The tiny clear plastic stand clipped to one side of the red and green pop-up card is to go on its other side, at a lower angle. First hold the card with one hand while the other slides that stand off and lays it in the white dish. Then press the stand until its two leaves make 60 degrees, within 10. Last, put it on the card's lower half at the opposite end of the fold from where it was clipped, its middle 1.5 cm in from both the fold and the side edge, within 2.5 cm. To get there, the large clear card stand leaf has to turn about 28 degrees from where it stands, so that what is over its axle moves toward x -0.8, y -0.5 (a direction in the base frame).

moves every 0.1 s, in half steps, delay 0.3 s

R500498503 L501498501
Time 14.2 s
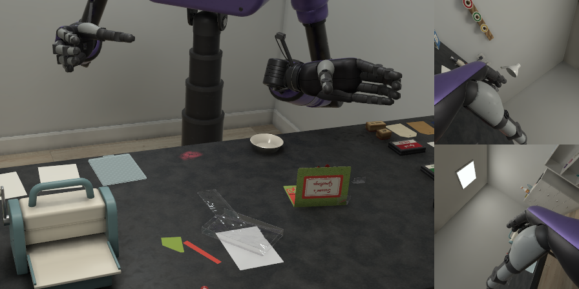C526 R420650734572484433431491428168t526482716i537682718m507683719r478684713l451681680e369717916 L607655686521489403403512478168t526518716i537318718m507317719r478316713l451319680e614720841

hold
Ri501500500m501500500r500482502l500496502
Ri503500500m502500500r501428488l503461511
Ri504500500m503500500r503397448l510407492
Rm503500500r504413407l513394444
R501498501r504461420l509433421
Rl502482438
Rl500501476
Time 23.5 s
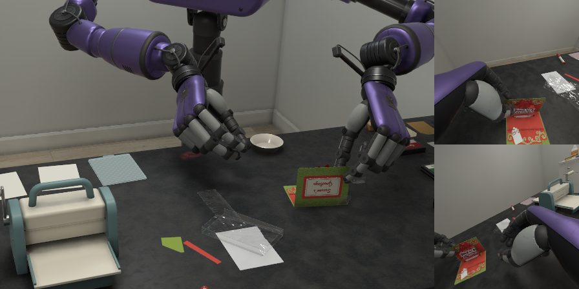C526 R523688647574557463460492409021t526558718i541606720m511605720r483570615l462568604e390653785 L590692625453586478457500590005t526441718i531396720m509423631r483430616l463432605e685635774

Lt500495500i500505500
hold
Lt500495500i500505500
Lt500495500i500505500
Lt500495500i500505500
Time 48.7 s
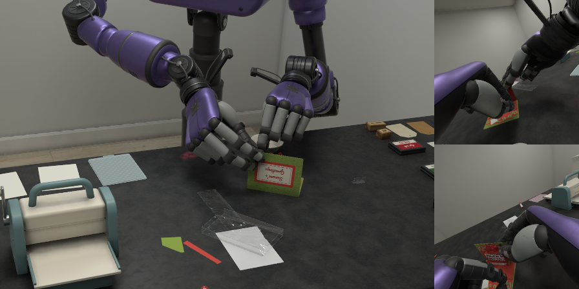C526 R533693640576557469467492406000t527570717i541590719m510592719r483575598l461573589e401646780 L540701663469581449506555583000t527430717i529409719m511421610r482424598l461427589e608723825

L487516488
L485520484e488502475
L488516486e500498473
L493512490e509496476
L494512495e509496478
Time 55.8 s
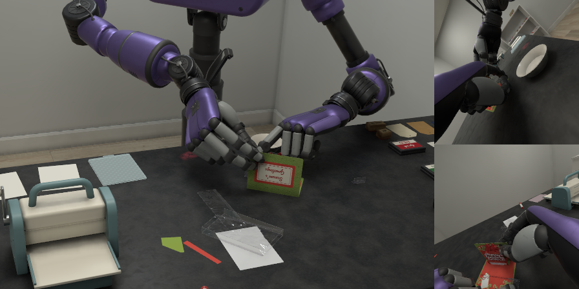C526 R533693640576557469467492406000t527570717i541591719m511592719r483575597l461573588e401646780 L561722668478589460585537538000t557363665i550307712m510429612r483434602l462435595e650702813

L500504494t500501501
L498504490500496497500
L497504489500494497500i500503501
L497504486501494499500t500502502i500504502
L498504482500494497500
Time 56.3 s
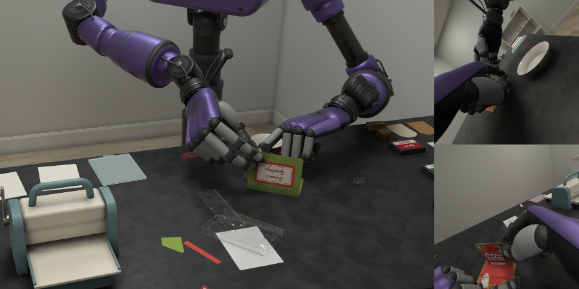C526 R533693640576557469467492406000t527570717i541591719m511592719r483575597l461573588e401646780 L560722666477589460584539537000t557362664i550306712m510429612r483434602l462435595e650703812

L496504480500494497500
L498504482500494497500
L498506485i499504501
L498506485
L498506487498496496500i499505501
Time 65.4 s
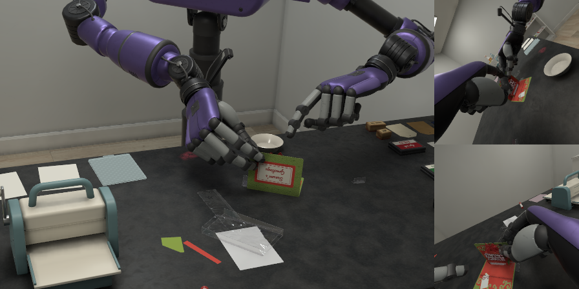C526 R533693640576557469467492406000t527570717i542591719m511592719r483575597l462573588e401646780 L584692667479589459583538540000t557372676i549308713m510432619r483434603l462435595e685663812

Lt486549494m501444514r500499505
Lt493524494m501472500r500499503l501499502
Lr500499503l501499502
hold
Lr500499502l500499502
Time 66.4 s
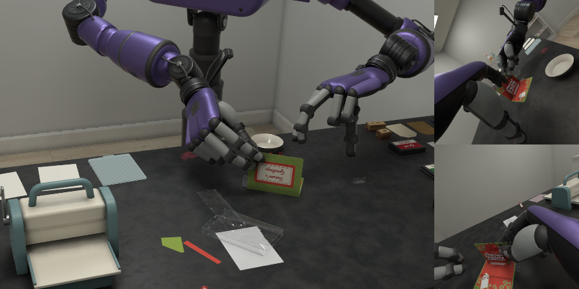C526 R533693640576557469467492406000t527570717i542591719m511592719r483575597l462573588e401646780 L584691666478589461582538543162t526513717i542325720m511323719r483430615l463432604e685663811

L504470460518480516500t500488500i500512500m500512500
L500474462518480516500t500488500i500511500m500512500
L498478463518478516500t500488500i500512500m500512500
L498482463518478516500t500489500i500512500m500512500
L496488466516478518500t500490500i500512500m500512500
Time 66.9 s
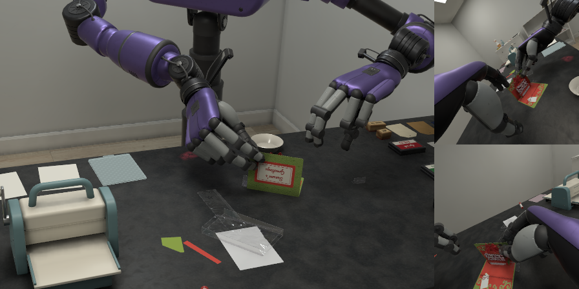C526 R533693640576557469467492406000t527570717i542591719m511592719r483575597l462573588e401646780 L585684655471593477567537565124t526494718i542345719m511342719r482430616l463432604e687654797

L492494468515480516500t500490500i500512500m500512500e498456449
L487498469513480515500t500490500i500512500m500512500e496454448
L482496470512482514500t500490500i500512500m500512500e495456449
L479500473513482512500t500491500i500512500m500512500e492462449
L479500473512480514500t500491500i500512500m500512500e488470451
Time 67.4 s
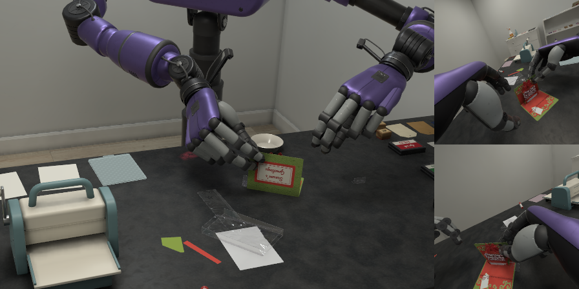C526 R533693640576557469467492406000t527570717i542591719m511592719r483575597l462573588e401646780 L582681645460591491549530582087t526476718i542364720m511362719r482430616l463432604e687645786

L478500477512480514500t500490500i500513500m500512500e484484455
L479500478512480514500t500490500i500513500m500512500
L476500478512480514500t500490500i500513500m500512500
L477502481512480514500t500489500i500506500m500512500e477514463
L477502487512480514500t500489500i500505500m500505500e476522467
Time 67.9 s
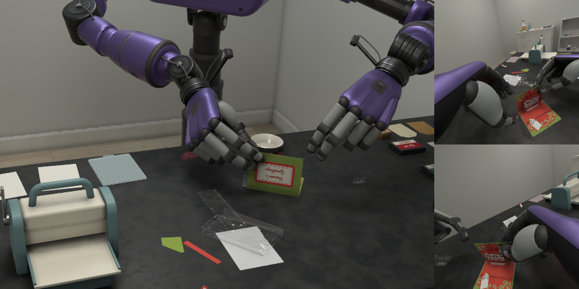C526 R533693640576557469467492406000t527570717i542591719m511592719r483575597l462573588e401646780 L575681637451587500533519592053t526462718i542384720m511381719r482430616l463432604e686635776

L479506494506482511500t500489500m500504500
L477516501t500499499i499503499m500502499
L476528505t501493498i499505498m500506498r500499496l501499497
L478534507t499500500i500500499m501500500r500499500l501500500
L482532505t500493499i500502500m500502500r500500498l501500499
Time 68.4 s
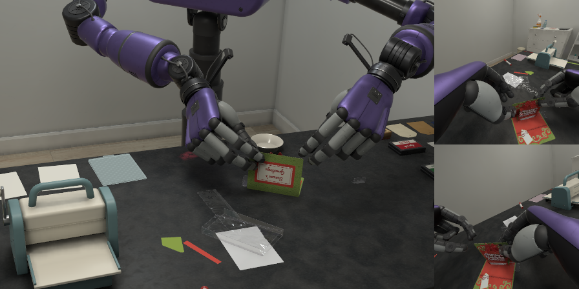C526 R533693640576557469467492406000t527570717i542591719m511592719r483575597l462573588e401646780 L568682633442582503518509598025t526445718i542395720m511394719r482430616l463432604e683634769

L487522505t501489498i499504500m500503499r500499496l500499496
L490516505t501485496i499506498m499506497r500500495l501499495
Rt504522492m499489494l500500501 L492514506t500504501i500497500m500498500r500500503l500500502
L493512505t499508503i501494501m500495502r500500504l501502504
L496510504i501494502r500500504l500500503
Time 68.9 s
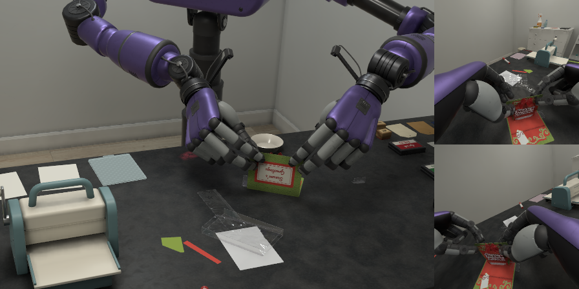C526 R533693640576557469467492406000t527570717i542591719m511592719r483575597l462573588e401646780 L562690633442582502518510598011t527436715i541400718m511399718r483429611l463431601e681640768

L500506503r500500502l500500501
hold
hold
Lt500495500i500504500m500504500
Lt500494500
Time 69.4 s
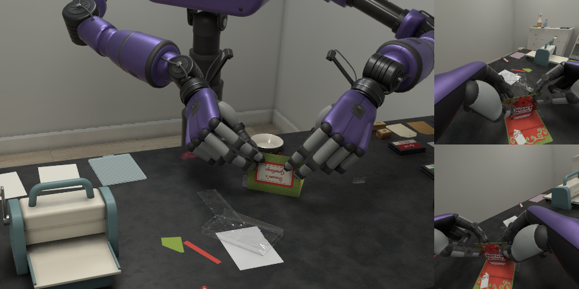C526 R533693640576557469467492406000t528570717i542591719m512592719r483575598l461573589e401646780 L560693633442581502517510598020t526442718i541395719m511395719r483430615l463431603e679643768

Lt500494500i500505500m500505500
Lt500495500i500505500m500505500
Lt500495500i500505500
Lt500495500i500505500m500505500
Lt500495500i500505500m500505500
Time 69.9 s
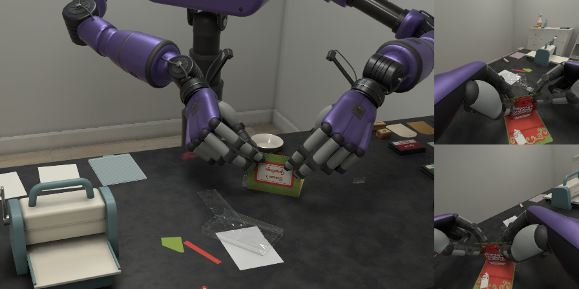C526 R533693640576557469467492406000t528570717i542591719m512592719r483575598l461573589e401646780 L560693633442581501517511598010t527436718i541400719m511400719r483430616l462432604e679643768

Lt500501500i500505500m500505500
Lt500496498i500502499m500501499r500500499l501500500
Lt501487495i499504497m500504497r500499496l501499497
Lt502477492i498507496m499507495r500500495l501499495
Lt502477492i497509496m499509495r500500495
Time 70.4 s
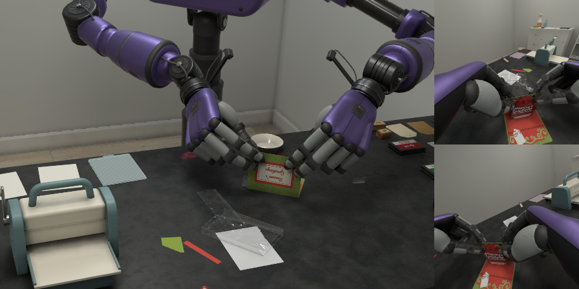C526 R533693640576557469467492406000t528570717i542591719m512592719r483575598l461573589e401646780 L560693633442581501517511598000t527432718i542407720m511406720r483430616l462432604e679643768

Lr500500495l501499496
Rt503517494i497491496m499492496 Li498509497r500499495l501499496
Rt501506498i499497499m499497499 Lt502480493r500499495l501499496
Rt500499500i500501500m500501500 Lr499499495l500499496
Rt500498500i500502500m500502500 L504498504r499499495l500499496
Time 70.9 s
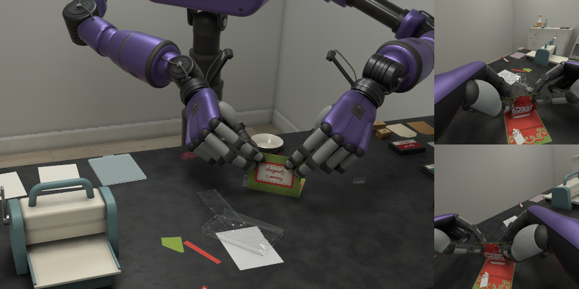C526 R533693640576557469467492406000t528570717i542591719m512592719r483575598l461573589e401646780 L560693633442581501517511598000t526428717i541407718m511406718r483429609l463430598e679643768

Rt500497500i500503500m500503500
Rt500496500i500504500m500504500 Lr500499496l500499496
Rt499488500i500515501m500513500r500497507l501497506
Rt499488501i500515501m500514500l501498505 Lr500498497l500499497
Rt499491500i500510500r500497512l502497510
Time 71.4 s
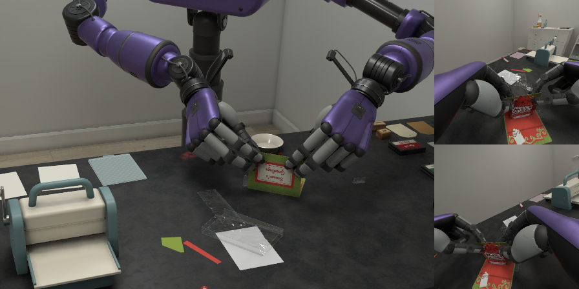C526 R533694640576557469467492406001t528567717i542595720m512595719r483575598l461573589e401646780 L560693633442581501517511598000t526428717i541407719m511406718r483428602l462428592e679643768

Rl501499506 Lr499497499
Rr499500506l501500505
Ri499500500m499500500r500500504l500500503
Rr500500504l501500503
hold
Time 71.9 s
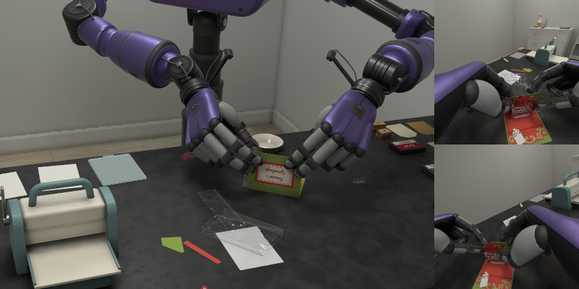C526 R533694640576557469467492406028t527555717i542609720m512609719r483571610l462569599e401646780 L560693633442581501517511598000t526428717i541407719m511406718r483426598l461427589e679643768

Rr500499502l501499502
hold
R499498504l500499502
R490492507e497486494
R478484512
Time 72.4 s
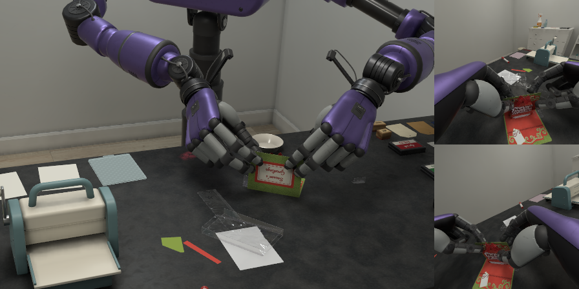C526 R533693640576557469467492406028t527555717i541609720m511609719r483571615l463569603e401646780 L560693633442581501517511598000t526428717i541407719m511406718r482425598l461427589e679643768

R472480515
R475480515l501500500
R478480515 L506498503500498500500
R476480514t500496501i500505500m500504500 L510498501
R476478514t500487501i500513500m500513500 L516498501500496500500
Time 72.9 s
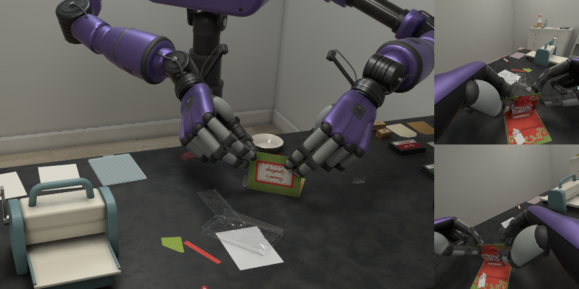C526 R528690642576557468466492406028t527555717i541609720m511609719r483570615l462568605e396645781 L560693633442581502517511598000t526428717i541407719m511406718r482425598l461427589e679643768

R478476515t500479500i500517499m500520500e476474497 L520498499500492500500
R479478516i500516500 L525498499500490500500
R481478518 L530498497500490500500
R480478519 L532498497500488500500
R481474518 L535500497500486500500
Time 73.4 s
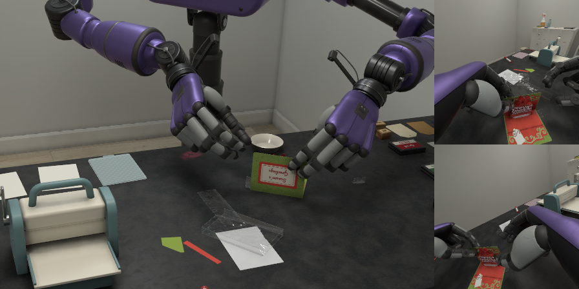C526 R522684645576556468466492406059t526539718i541623719m511625719r483570615l463568604e387643781 L563693632442581499513510599000t526428717i541407719m511406718r482425598l461427589e680642769

R482474519 L541498497500484500500
R482474522e476474500 L544498497501484499500
R484476523 L544500497501484499500
R487476520 L544502497501484499500
R492486514 L545502498501484499500
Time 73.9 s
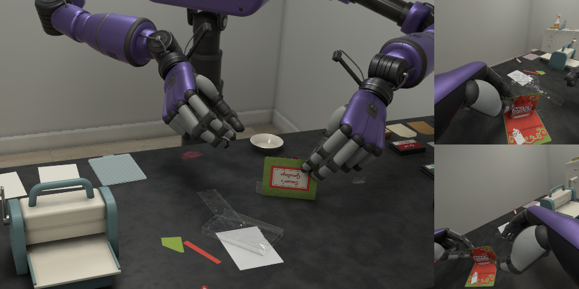C526 R516678649576556468466492406070t526533717i541630720m511630719r483570615l463568604e379640783 L571693630442581491501511599000t526428717i541407719m511406718r482425598l461427589e684637773

L542500498501484499500
L540500498501484499500
L532500497501486499500
L527500500501488499500
L524500500501490499500
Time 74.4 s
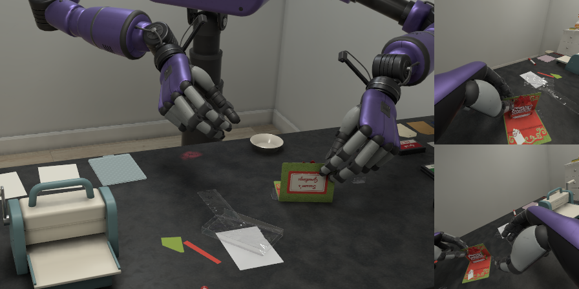C526 R514674652576557469467492406070t526533717i541630720m511630719r483570615l463568604e374637784 L582693627444581482485511598000t526428717i541407719m511406718r482425598l461427589e687637778

L521500501501492499500
L517496499501494499500
L511498502501496499500
L507498504
L503500506500498500500
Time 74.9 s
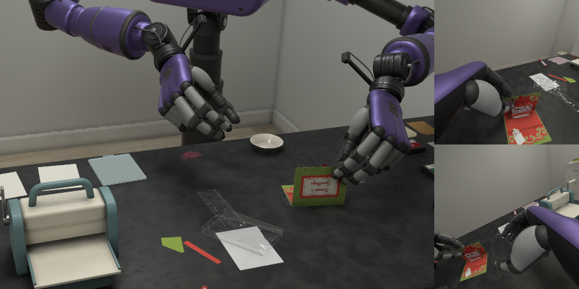C526 R514674652576557469468492406070t526533717i541630720m511630719r483570615l463568604e374637784 L589693625446581477475511596000t526428717i541407719m511406718r482425598l461427589e686643782

Le489502476
hold
hold
L503498506
hold
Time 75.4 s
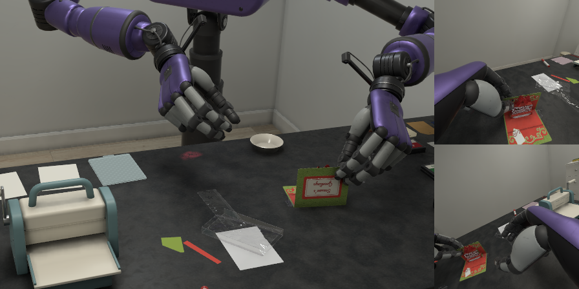C526 R514674652576557469468492406070t526533717i541630720m511630719r483570615l463568604e374637784 L589693625447581476473510596000t526428717i541407719m511406718r482425598l461427589e686644782

L503498506
L505498507
hold
hold
hold
L500498508499500499500
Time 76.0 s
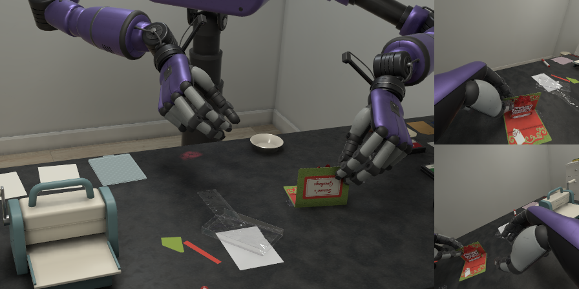C526 R514674652576557469468492406070t526533717i541630720m511630719r483570615l463568604e374637784 L590693625447581476473511596000t526428717i541407719m511406718r482425598l461427589e686643782

L502498513496500499500t502485495i498507498m500507497r500499499
L499500518491500498500t501495498i499502499m500502499r500500499
L495502523487500496500t500501500i500499500m500499500r500501500l500500501
L493504526484500494500t500502500i500498500m500498500r500501500l500500501
L491506530483502495500t500503500i500497500m500497500l501500500
L490508532481502494500t500504500i500496500m500496500r500499500l501500500e480558525
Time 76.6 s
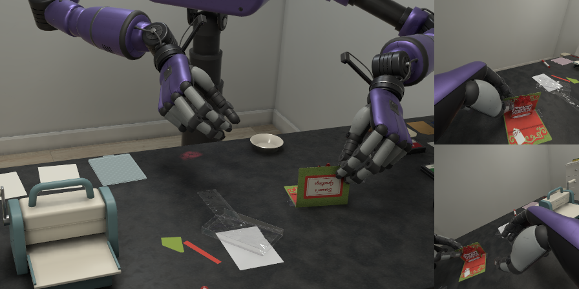C526 R514674652576557469468492406070t526533717i541630720m511630719r483570615l463568604e374637784 L590693627448581473473514595000t526429717i541407719m511406718r483425598l461427589e686646785

L490510532480500495500t500511500i500489500m500489500r500502507l502503504e476562526
L491510530480500495500m500491501r500502506l502505507e470566530
R500498503 L491512530483502495500t500505501i500496501m500497501r500503512l500501507
L491514527483502495500t500508501i501492501m500493501l500501505
L491514524483500495500m500494500r500501508
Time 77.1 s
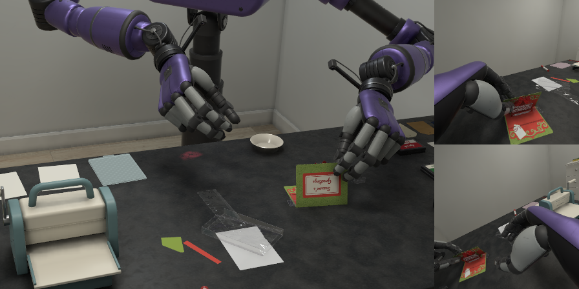C526 R514674652576557469468492406070t526533717i541630720m511630719r483570615l463568604e374637783 L589694633454578459474532591008t526435717i541401719m511400718r483426600l462428590e683662798

L492516523484500496500t500506500l500500503
L494516521484500496500t500502500i500499500m500499500r500500504l501500503
L495516520484500496500t500505500i500496500m500496500l501500503
L495514520486500498500l501500503
L495514517486500498500l501500503
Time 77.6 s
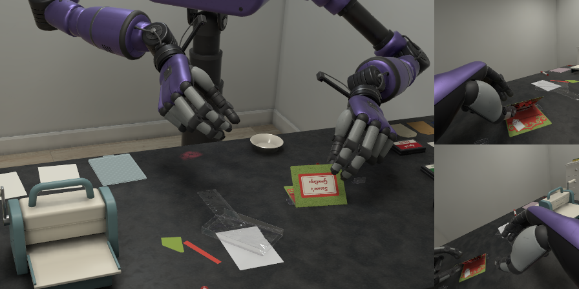C526 R514674652576557469468492406070t526533717i541630720m511630719r483570615l463568604e374637783 L588697638458573446476548584032t526447718i542389720m511388719r483429613l462431598e674679812

L496512516489498498500
L498510511490498499500l501501502
L498506509493500499500
L497506506496500499500
L503502506497500500500
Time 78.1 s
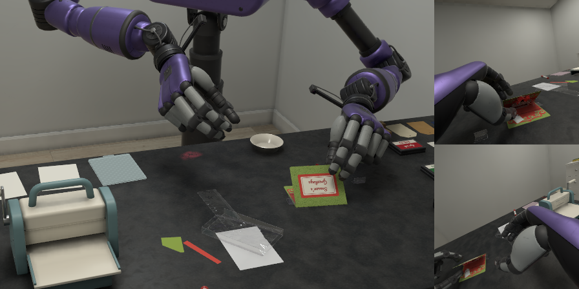C526 R514674652576557469468492406070t526533717i541630720m511630719r483570615l463568604e374637783 L587701642462568437478560577041t526452718i542385720m511385719r483429616l463431603e664692824

L520498508
L539494511
L549490512
L550486511t500503500i499497500m500496500
L551476509t500509500i499490500m500490500e541460488
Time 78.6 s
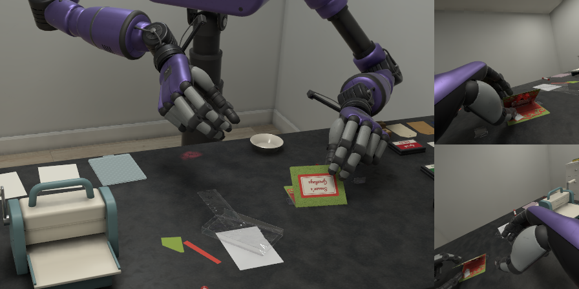C526 R513674652576557469468492406070t526533717i541630720m511630719r483570615l463568604e374637783 L588702643463565434478563574041t526452718i542385720m511385719r483429616l463432604e660695828

L554468509m500491500
L550458511
L547450511
L540448513
L534450513
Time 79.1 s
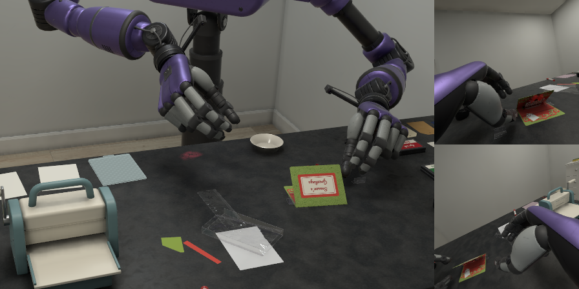C526 R514674652576557469468492406070t526533717i541630720m511630719r483570615l463568604e374637783 L601697646462565434478563574057t526459718i541376720m511376719r483429616l463432604e670685833

L529450513
L527448514
L523446513
L518448513e526460478
L510468509
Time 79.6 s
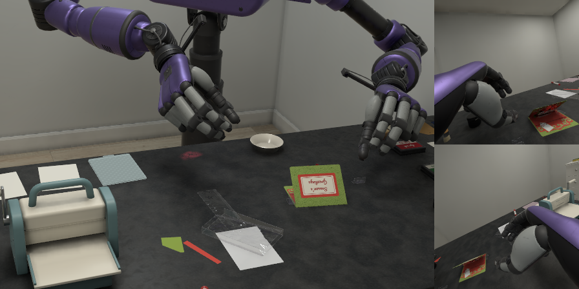C526 R514674652576557469468492406070t526533717i541630720m511630719r483570615l463568604e374637783 L612684649462565434478563575060t526461718i541375720m511375719r483429616l463432604e680672836

L503488506
hold
hold
hold
hold
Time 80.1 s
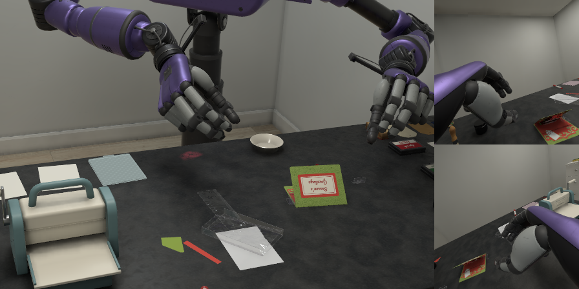C526 R513674652576557469468492406070t526533717i541630720m511630719r483570615l463568604e374637783 L616675651463565434478563575060t526461718i541375720m511375719r483429616l463432604e686663838

L501498501
hold
hold
hold
hold
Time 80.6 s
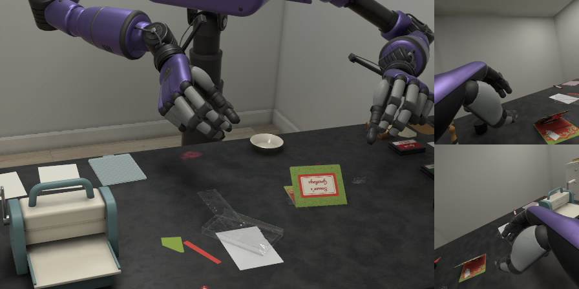C526 R514674652576557469467492406070t526533717i541630720m511630719r483570615l463568604e374637783 L616675651463565434478563574060t526461718i541375720m511375719r483429616l463432604e685664838

L500498503
hold
hold
hold
hold
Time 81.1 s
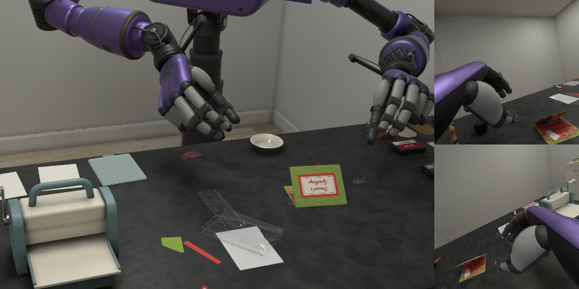C526 R514674652576557469467492406070t526533717i541630720m511630719r483570615l463568604e374637783 L616675651462565434478563574060t526461718i541375720m511375719r483429616l463432604e685664838

hold
hold
hold
hold
hold
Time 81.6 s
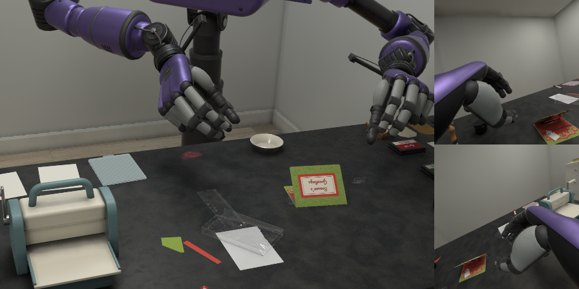C526 R514674652576557469468492406070t526533717i541630720m511630719r483570615l463568604e374637783 L616675651463565434478563574060t526461718i541375720m511375719r483429616l463432604e685664838

done
